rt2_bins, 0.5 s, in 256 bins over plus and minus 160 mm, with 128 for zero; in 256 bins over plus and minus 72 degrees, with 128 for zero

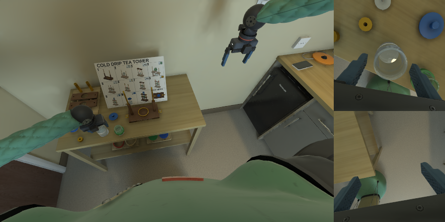R 662 -476 339, 0 0 -100, 0 -100 0, 110. L 557 298 80, 19 5 -98, 25 -97 0, 77. Base. Camera 130 -14 807, 54 -11 -84, -19 -98 0

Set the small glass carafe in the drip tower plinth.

0 128 128 128 128 128 128 0 132 129 110 128 128 128 76 128 128 128
